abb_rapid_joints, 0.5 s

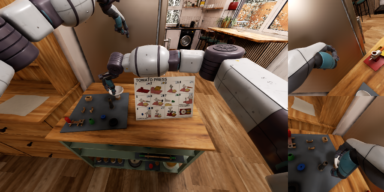R joints 119 22 -97 93 -112 55 -136, 786 127 176, -1 0 -100, 81 58 -1, 46, tips 21 25 153, 30 91 154, 5 91 154. L joints 128 15 -77 50 81 -74 6, 983 21 465, 3 5 -100, -88 48 0, 0, tips 45 -95 117, 41 -136 149, 7 -50 80. Torso joints 448. Base. Head -10 41. Camera 215 -14 593, 75 -13 -65, -17 -99 0
T_ROB_R: MoveAbsJ [118.9,22.1,-97.2,92.8,-112.3,54.9,-136.2], vmax, fine, tool0;
T_ROB_R: g_MoveTo 45.7;
T_ROB_R: Set_thumb [21.0,25.2,152.7];
T_ROB_R: Set_index [29.9,91.5,154.4];
T_ROB_R: Set_middle [5.3,91.2,154.5];
T_ROB_L: MoveAbsJ [128.4,14.8,-76.6,49.7,81.2,-73.6,6.2], vmax, fine, tool0;
T_ROB_L: g_MoveTo 0.0;
T_ROB_L: Set_thumb [44.6,-95.4,116.6];
T_ROB_L: Set_index [40.5,-136.3,149.3];
T_ROB_L: Set_middle [7.2,-49.6,80.5];
Set_torso [448.3];
Set_base [0.0,0.0,0.0];
Set_head [-9.6,40.9];

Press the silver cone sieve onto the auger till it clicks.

T_ROB_R: MoveAbsJ [116.4,19.5,-99.2,91.3,-114.5,51.3,-137.0], vmax, fine, tool0;
T_ROB_R: Set_thumb [21.1,24.9,152.7];
T_ROB_R: Set_middle [5.3,91.3,154.2];
T_ROB_L: MoveAbsJ [128.4,14.8,-76.6,49.7,81.2,-73.6,6.3], vmax, fine, tool0;
T_ROB_L: Set_thumb [44.4,-95.7,117.1];
T_ROB_L: Set_index [40.6,-136.1,149.4];
T_ROB_L: Set_middle [7.3,-49.6,80.4];
Set_base [-0.1,-0.1,0.0];
